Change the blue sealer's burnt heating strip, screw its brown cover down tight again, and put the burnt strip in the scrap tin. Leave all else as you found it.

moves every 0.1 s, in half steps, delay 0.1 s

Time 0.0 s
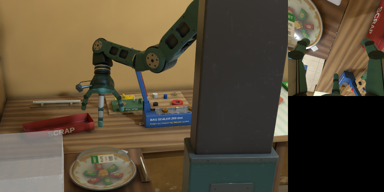C524 R459669601496600503497497600148t500416653i573542653m427542653e512606576

hold
R506500500501504501500t500506500i495497500m505497500
R513502501504512504500t500512500i490494500m510494500
R521504504506520508500i490494500m510494500
R528506505509526511500t500509500i491495500m509495500
R531506505509530511500t500506500i491495500m509495500
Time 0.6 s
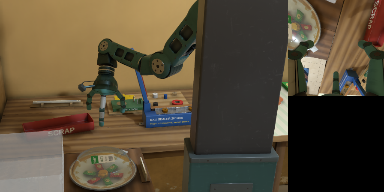C524 R462670601493599507508493599128t500427653i563536653m437536653e516610573

R533506504507532513500t500505500i491495500m509495500
R530506504507532515500t500505500i491495500m509495500
R531506502506532514500t500507500i491495500m509495500
R533506504506532514500t500508500i490495500m510495500
R531506505506530514500t500508500i490494500m510494500
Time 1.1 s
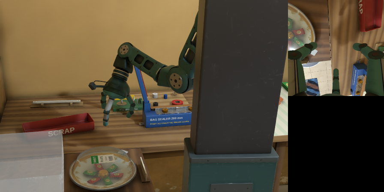C524 R470671603484597517538490592103t500437653i550529653m450529653e531619564

R530506504506530514500t500508500i490494500m510494500
R530504504503532514500t500508500i490494500m510494500
R531506502503532514500t500508500i490494500m510494500
R531506502503530514500t500508500i489494500m511494500
R531506502502530516500t500511500i489494500m511494500
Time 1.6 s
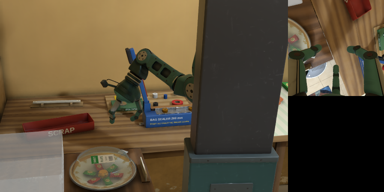C524 R478673604478594526564494577072t500449653i536521653m464521653e544624554

R530506504502530516500t500512500i489494500m511494500
R527506504502528516500t500512500i489493500m511493500
R521506504502522513500t500513500i489493500m511493500
R513504501502514507500t500513499i488493499m512493499
Rt500513499i494497499m506497499
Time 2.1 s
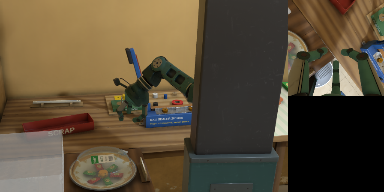C524 R485674605473590533581502559036t500467653i520511653m480511653e553625543

Rt500513499i494497499m506497499
R500500500t500512500
Rt500503499i493496497m507496497
Rt500499500i500500501m500500501
Rt500503501i500500501m500500501
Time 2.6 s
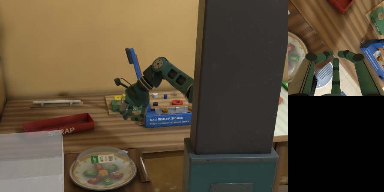C524 R485674605473590534581502558012t500482652i511506651m489506651e554625542

Rt500514495i487492492m513492492 B500500499
Rt500500501i501500500m499500500 B500500497
Rt500500501i501500500m499500500 B500500494
Ri506503503m494503503 B500500492
B500500491
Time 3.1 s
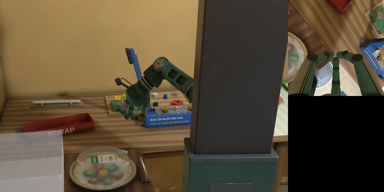C524 R486674606474590534582502557009t500485652i510506651m490506651e554625542

B500500489
B500500488
B500500487
B500500486
B500500484
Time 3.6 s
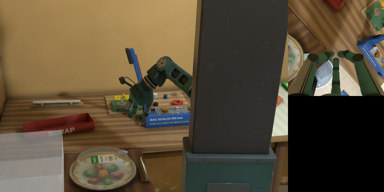C524 R490674608475590535584502554012t500485653i512507652m488507652e555625542

B500500483
B500500483
B500500483
B500500483
B500500482
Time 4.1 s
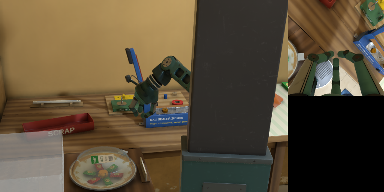C524 R495674612477590537588502548012t500485653i512507652m488507652e556625542

B500500482
B500500483
B500500484
B500500485
B500500486
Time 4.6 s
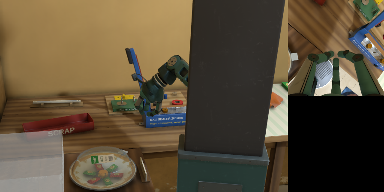C524 R501674616480590538590502543012t500485653i512507652m488507652e558625542

B500500487
B500500488
B500500490
B500500492
B500500494
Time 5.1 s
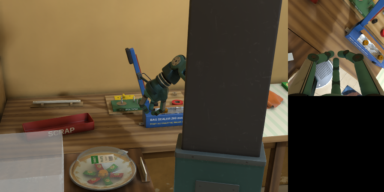C524 R505674618481590539592502539012t500485653i512507652m488507652e558625542

B500500495
B500500497
hold
hold
hold
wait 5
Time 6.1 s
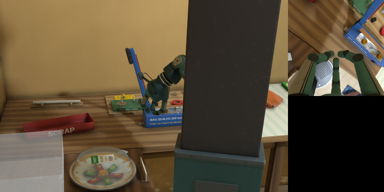C524 R507674619482590539593502537012t500485653i512507652m488507652e559625542

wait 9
B501500499
B510500493
B524500484
B539499473
B550498466
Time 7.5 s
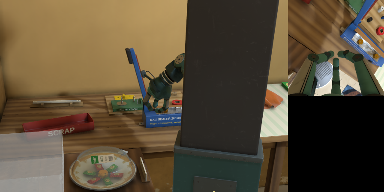C524 R509673623483590540593502536012t500485653i512507652m488507652e560625546

R504504513 B556498463
B556498464
B549499467
B538499475
B524499484
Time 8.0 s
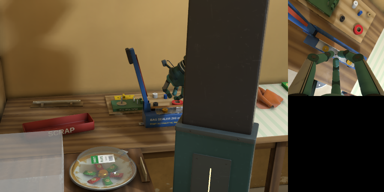C524 R532674660488590541597503522012t500485653i512507652m488507652e570625573

hold
R496498493
hold
hold
hold
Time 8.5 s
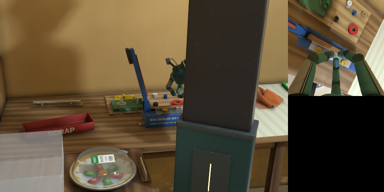C524 R535674663489590542598502520012t500485653i512507652m488507652e573625578

hold
R508502500500508503500 B500500500
R515502493502516507500
R521502487503524511500
R527504487503530514500
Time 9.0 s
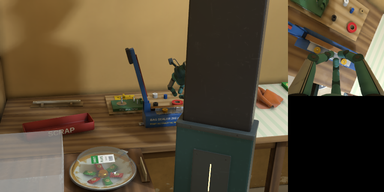C524 R537674663489590543599505515012t500485653i512507652m488507652e573625576

R530506487502532516500
R530506490503532514500
R530506490503530514500
R528506488503528514500
R522504491503524511500
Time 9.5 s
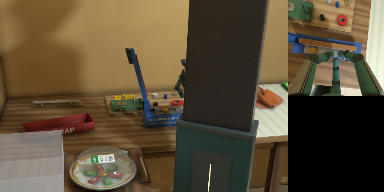C524 R545676659490587548597520484012t500485653i512507652m488507652e574624564

R515502493503518508500
R508502497500510506500
R504502499500504503500
R501500501501502501500
hold
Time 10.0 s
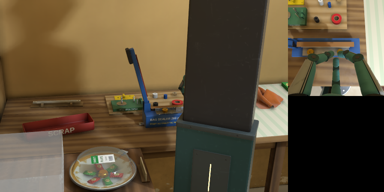C524 R548676658491586550593526473012t500485653i512507652m488507652e574623559

R500500500
hold
hold
hold
R500500500
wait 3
R507514507
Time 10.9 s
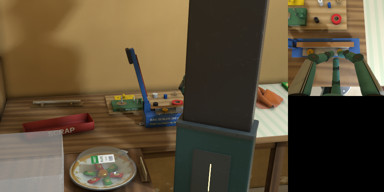C524 R548676658491586551593526473012t500485653i512507652m488507652e574623558

R513530515
R514536520
R517536520
R524536524
R523536528
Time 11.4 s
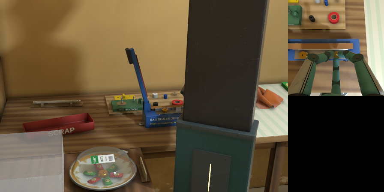C524 R551683662490586551593526473012t500485653i512507652m488507652e573624563

R500522531
R472510526
R460506501m494503504
R467504474m493504504
R498504459m492505505
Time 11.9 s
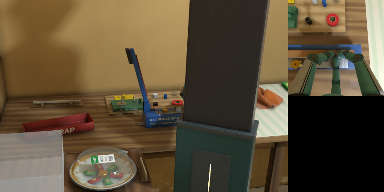C524 R550688667491586551593526473008t500485653i512507652m493504649e573625570

R526504464m490506505
R537504494m489507506
R530504524m487507506
R502504538m487508506
R475506534m487508506
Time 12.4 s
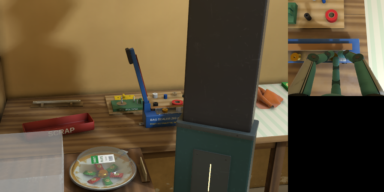C524 R554687663490585551593527474009t500485653i512507652m492505650e572625567

R460508503m487508506
R466508472m486508506
R495508456
R525508460m484509507
R538508492m483510507
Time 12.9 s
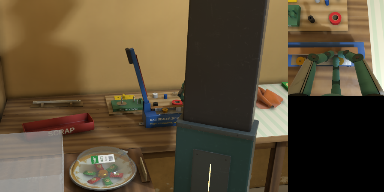C524 R548687664491585551593526474009t500485653i512507652m491505651e573625566

R533508524
R505508538m482510507
R474510533m482510507
R459510502
R466510469m482510507
